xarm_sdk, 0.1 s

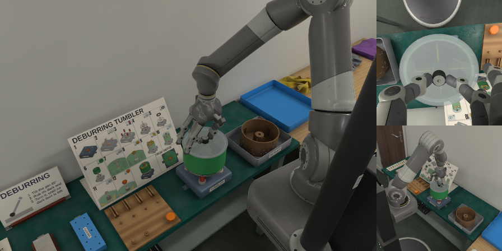R 491 87 1027, 1 1 -100, 1 100 1, 24, tips 0 -25 175, 30 94 176, 0 22 178, -30 95 176. Base. Camera -245 574 1812, 67 -38 -64, -49 -87 -1
arm.set_servo_cartesian([491.3, 87.2, 1026.7, 179.7, 0.3, 179.5])
arm.set_gripper_position(132)
arm.move_thumb(0.0, -24.9, 175.4)
arm.move_index(30.3, 94.2, 176.2)
arm.move_middle(0.0, 22.0, 177.5)
arm.move_ring(-30.3, 94.7, 176.1)
base.move(0.0, 0.0, 0.0)

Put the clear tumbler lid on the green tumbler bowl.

arm.set_servo_cartesian([491.3, 87.8, 1023.1, 179.6, 0.3, 179.5])
arm.set_gripper_position(49)
arm.move_thumb(0.0, -12.9, 171.1)
arm.move_index(30.3, 94.0, 176.2)
arm.move_middle(0.0, 2.0, 169.9)
arm.move_ring(-30.3, 94.4, 176.2)
